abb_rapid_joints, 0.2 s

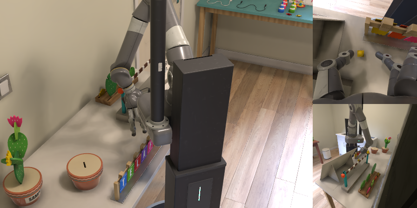R joints 2 46 36 134 -67 58 -81, 289 88 877, -26 -40 -88, -84 55 0, 62, tips 0 -44 176, 30 123 158, 0 42 178, -30 123 159. Torso joints 840. Base. Camera -1173 541 2001, 78 -27 -56, -32 -95 1
MoveAbsJ [1.6,46.2,36.2,134.3,-67.3,57.8,-81.4], vmax, fine, tool0;
g_MoveTo 62.5;
Set_thumb [0.0,-43.9,175.8];
Set_index [30.3,123.3,158.4];
Set_middle [0.0,41.9,178.2];
Set_ring [-30.3,123.1,158.5];
Set_torso [840.2];
Set_base [0.0,0.0,0.0];

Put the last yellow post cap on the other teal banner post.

MoveAbsJ [-0.7,49.8,33.4,133.3,-70.3,55.4,-78.1], vmax, fine, tool0;
g_MoveTo 62.9;
Set_thumb [0.0,-44.2,175.9];
Set_index [30.3,124.5,157.4];
Set_middle [0.0,42.1,178.2];
Set_ring [-30.3,125.1,156.6];
